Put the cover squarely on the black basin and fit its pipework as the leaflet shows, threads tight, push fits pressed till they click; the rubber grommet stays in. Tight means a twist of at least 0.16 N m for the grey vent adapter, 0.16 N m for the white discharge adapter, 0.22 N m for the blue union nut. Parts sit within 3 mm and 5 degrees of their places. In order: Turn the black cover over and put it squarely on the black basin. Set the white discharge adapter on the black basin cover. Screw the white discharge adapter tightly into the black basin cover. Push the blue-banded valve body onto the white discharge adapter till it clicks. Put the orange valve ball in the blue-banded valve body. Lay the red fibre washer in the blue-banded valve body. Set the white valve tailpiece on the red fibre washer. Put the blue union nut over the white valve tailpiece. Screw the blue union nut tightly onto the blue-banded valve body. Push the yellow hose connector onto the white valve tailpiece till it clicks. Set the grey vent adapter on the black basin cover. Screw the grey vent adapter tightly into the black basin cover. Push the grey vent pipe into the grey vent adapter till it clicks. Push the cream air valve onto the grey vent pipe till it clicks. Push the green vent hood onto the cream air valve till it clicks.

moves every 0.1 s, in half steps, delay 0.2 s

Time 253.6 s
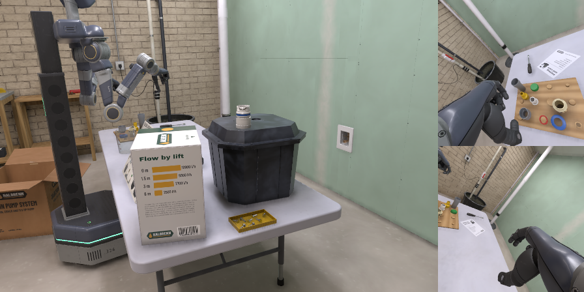C516 R416543707511591541523458588067t515506625i524588625m507587625r490540566l479539559e365568643 L304567845500600500446500416030t516484607i516421608m506456575r490460566l479461560e285563764

hold
hold
hold
hold
L500524500
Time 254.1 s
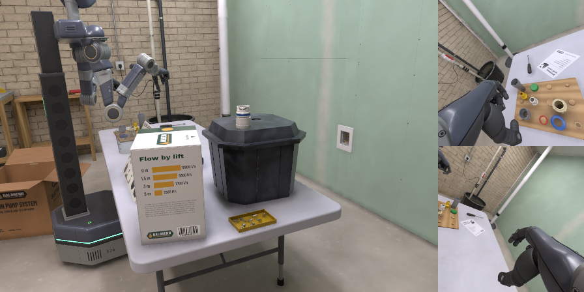C516 R416543707511591541523458588067t515506625i524588625m507587625r490540566l479539559e365568643 L304567845500600500446500416030t516484607i516421608m506456575r490460566l479461560e285563764

L501552502
L502574503
L500586504
L500594504
L503596505
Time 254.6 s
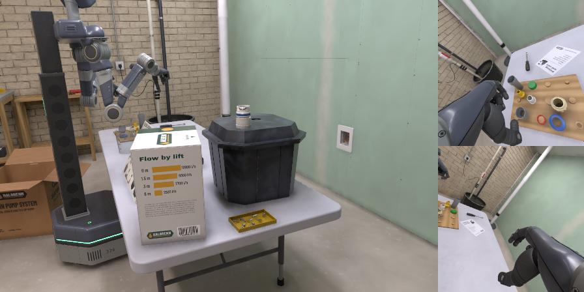C516 R416543707511591541523458588067t515506625i524588625m507587625r490540566l479539559e365568643 L304580846500600500446500416030t516484607i516421608m506456575r490460566l479461560e287565759

L503594505
L500594504
L502594503
L501596502
L500594500
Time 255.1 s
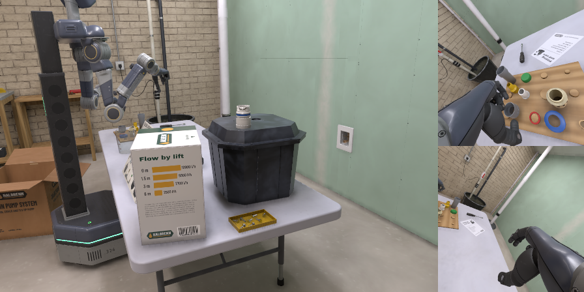C516 R416543707511591541523458588067t515506625i524588625m507587625r490540566l479539559e365568643 L305607847500600500446500416030t516484607i516421608m506456575r490460566l479461560e291567752

L500592500
L500584500
L499572498
L499550498e491498508
L499530498
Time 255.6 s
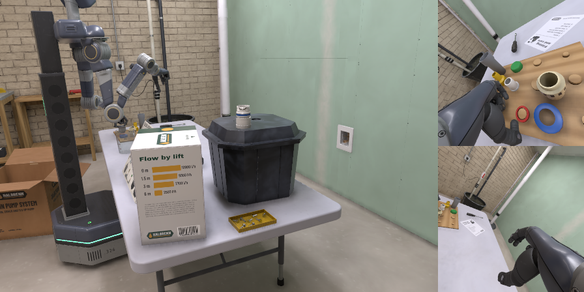C516 R416543707511591541523458588067t515506625i524588625m507587625r490540566l479539559e365568643 L305632848500600500446500416030t516484607i516421608m506456575r490460566l479461560e291567752

L499514498
hold
hold
hold
hold
L499512498
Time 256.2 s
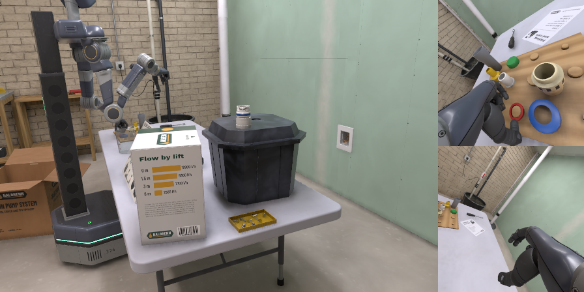C516 R416543707511591541523458588067t515506625i524588625m507587625r490540566l479539559e365568643 L305639848500600500446500416030t516484607i516421608m506456575r490460566l479461560e290567753

L499524498
L499526498
L499520498t501498499i501504500
L501512497t502489499i502512500
Li501512500
